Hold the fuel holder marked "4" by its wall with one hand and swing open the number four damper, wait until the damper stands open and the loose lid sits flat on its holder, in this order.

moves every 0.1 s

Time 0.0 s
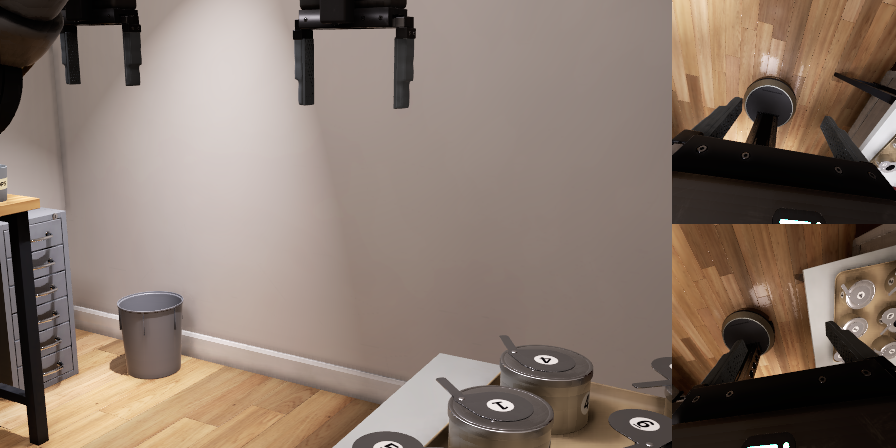C513 R504517462500600500587500451110e478439404 L414514527500600500587500451110e346431513

R500500500500500500495
R505505494502499499500
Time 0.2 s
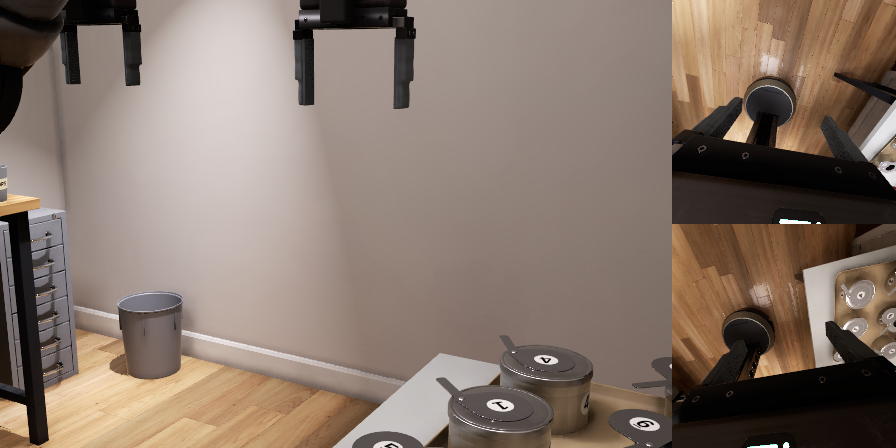C513 R504517462500600500587500451110e478439404 L414514527500600500587500451110e346431513

R513513484504498498500
R521521473507497498500
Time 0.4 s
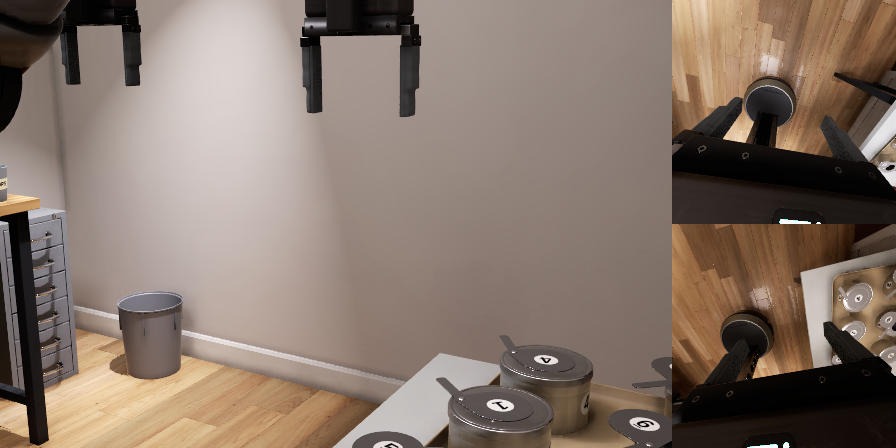C513 R507520458502600503588500452105e479441400 L414514527500600500587500451110e346431513

R528527466509496497500
R531530464511496496500
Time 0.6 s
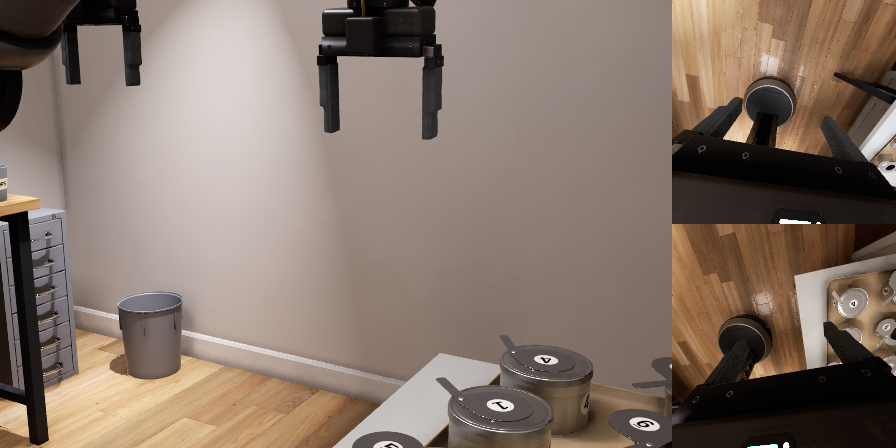C513 R511524453503600508589502454105e482448391 L414514527500600500587500451110e346431513

R531531463511495495500e505537446
R531530463512494495500e499538447
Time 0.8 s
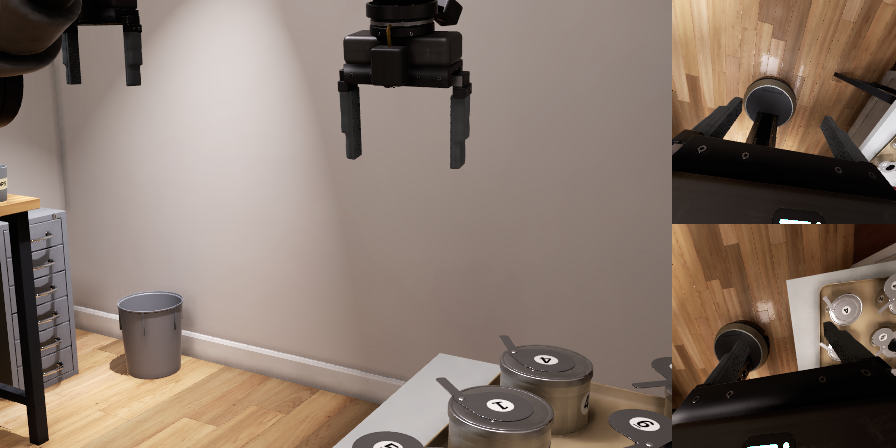C513 R518531446505599516590503457105e484456380 L415514526500600500587500451110e346431513

R531530463513494494500e495541448
R531530464513494494500e493544451
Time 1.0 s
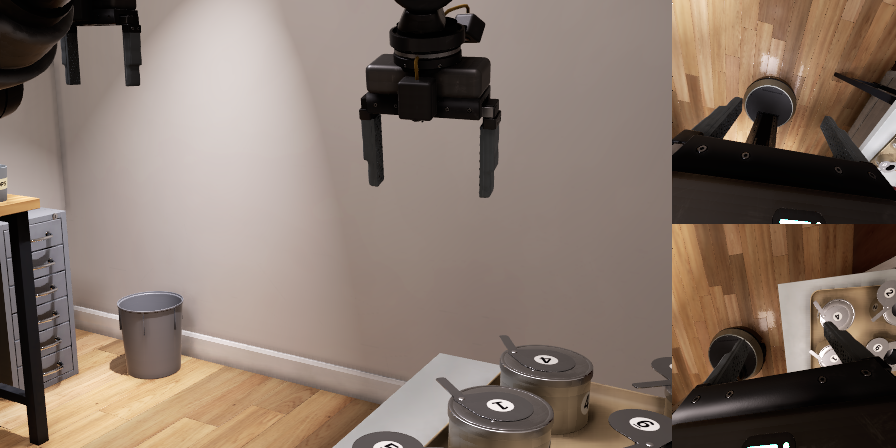C513 R525538437508596528593503462105e483464369 L414514527500600500587500451110e346431513

R531530463513494494500e489536458
R532531462513495494500e486528465
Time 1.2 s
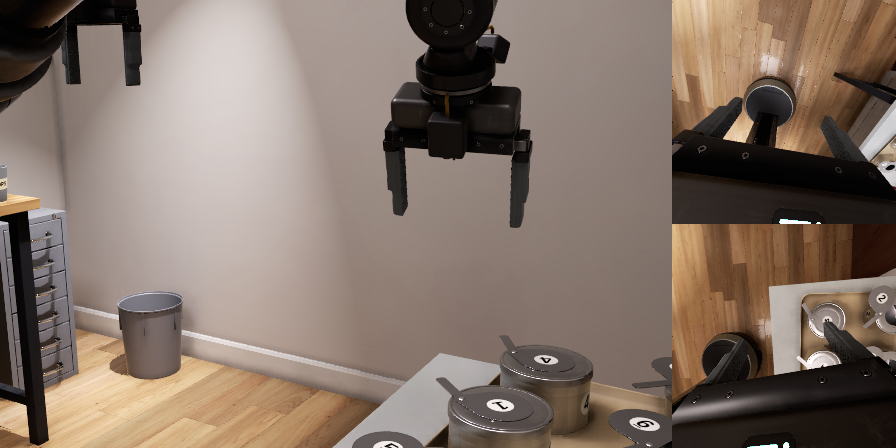C513 R531544430510592537594503467105e482472361 L415514527500600500587500451110e346431513

R532531462513495494500
R531529462512495494500
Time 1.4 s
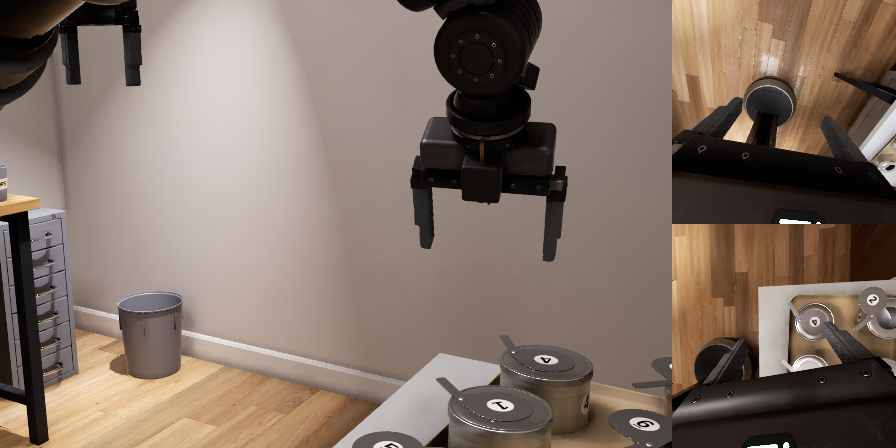C513 R538550423512588545596502470105e479476355 L414514527500600500587500451110e346431513

R531528462512495495500
R528529466511496495500
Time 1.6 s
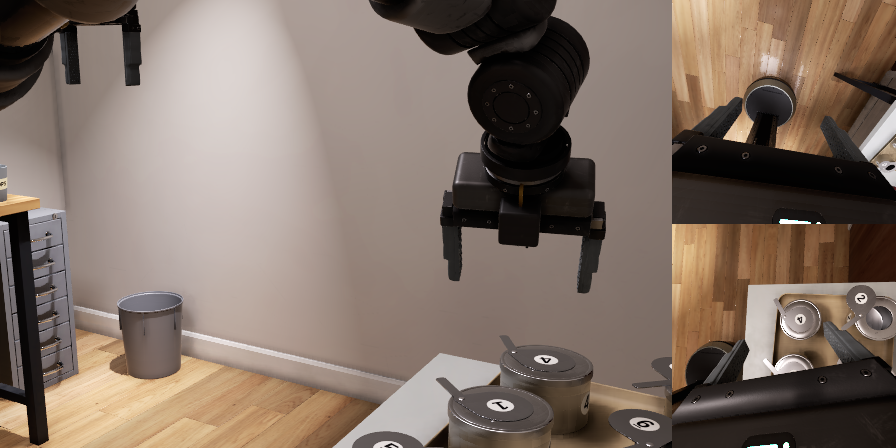C513 R544556415513584553597502474105e478480352 L414514527500600500587500451110e346431513

R525529472509496496500
R518528482507497497500
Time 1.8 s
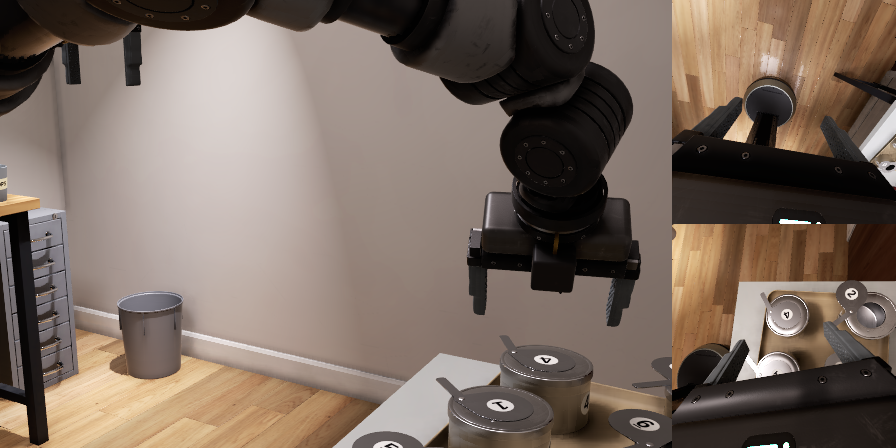C513 R547560411513581557597501476105e478485351 L415514526500600500587500451110e346431513

R510524494505498498500
R503517502503499498500
